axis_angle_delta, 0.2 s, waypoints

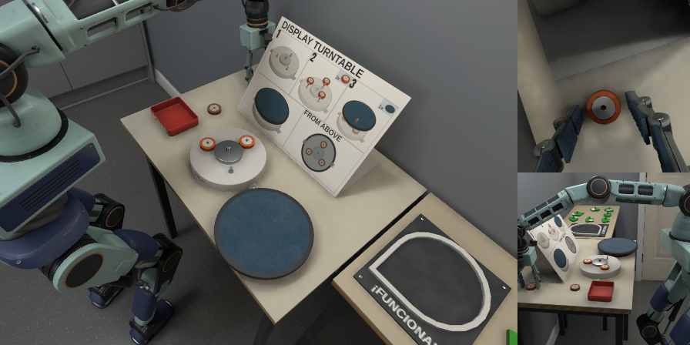R 690 -128 26, -6 -17 -98, -93 36 0, 61. Base. Camera -123 -563 696, 55 27 -79, 52 -85 8

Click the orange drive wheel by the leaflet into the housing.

gripper: 2.1
base: 0.0 0.0 0.0
